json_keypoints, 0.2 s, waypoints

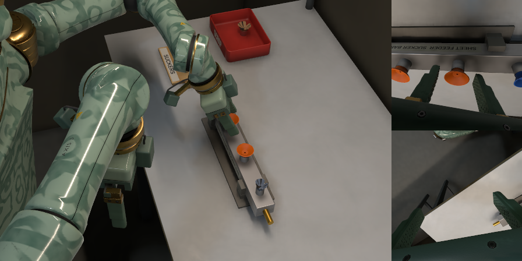R 403 -84 260, 0 0 -100, 0 100 0, 110. L 554 249 78, 42 6 -91, -14 99 0, 54. Base. Camera 561 -595 992, -7 66 -75, 99 11 1
{"right": {"points": [402.8, -84.1, 379.6, 402.7, -149.1, 259.6, 402.6, -19.1, 259.6]}, "left": {"points": [503.5, 242.4, 187.0, 548.8, 285.8, 78.2, 559.1, 212.9, 78.4]}, "base": [0.0, 0.0, 0.000]}

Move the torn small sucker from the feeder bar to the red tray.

{"right": {"points": [403.1, -84.1, 379.2, 403.0, -149.2, 259.2, 403.0, -19.2, 259.2]}, "left": {"points": [504.4, 242.6, 195.4, 549.4, 285.9, 86.6, 559.7, 213.0, 86.7]}}
